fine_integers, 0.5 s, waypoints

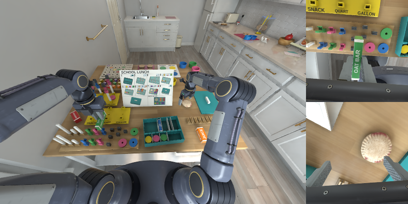R 590 -273 86, -1 0 -100, 56 -83 -1, 110. L 337 259 260, -1 0 -100, -1 -100 0, 17. Base. Head -2 49. Camera 51 -2 693, 66 -2 -75, -3 -100 0
58979,-27348,8641,-29990,-9217,66,11000,33726,25895,25982,31410,-129,-90,1693,0,0,0,-280,8501

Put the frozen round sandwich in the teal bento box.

62483,-31413,6885,-30447,-7499,-7,11000,33748,25845,25994,31413,-129,-95,1405,-2,5,0,-282,8501
